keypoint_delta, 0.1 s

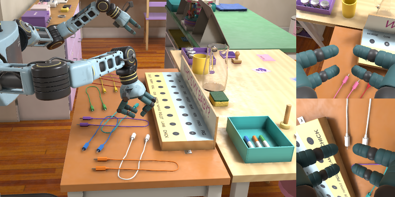R -15 593 1126, 27 96 -5, -94 28 18, 18, tips 19 -17 109, 19 17 109, -19 17 109, -19 -17 109. L -39 459 1770, 73 64 22, 29 0 -96, 18, tips 19 17 109, 19 -17 109, -19 -17 109, -19 17 109. Base. Camera 696, 1 42 91, 100 -2 0

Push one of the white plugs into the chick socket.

R506515494503500501494502502t500500500i500500500m500500500r500500500 L500500500500500500500500500t500500500i500500500m500500500r500500500 B500500500
